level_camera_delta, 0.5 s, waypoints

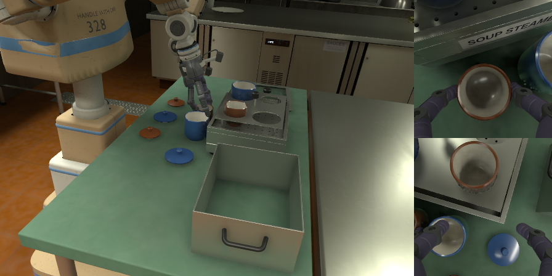R 22 387 880, 35 94 0, 0 0 -100, 90, tips 0 -54 146, 0 53 147. L 15 487 1062, 38 90 -22, -50 0 -87, 60, tips 0 40 146, 0 -37 146. Base. Camera 1343, 3 50 87, 100 -6 0

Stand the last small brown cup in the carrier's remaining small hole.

R436513490500500502499t500500500i500500500 L500433500500500500485t500470492i500543484 B500500500
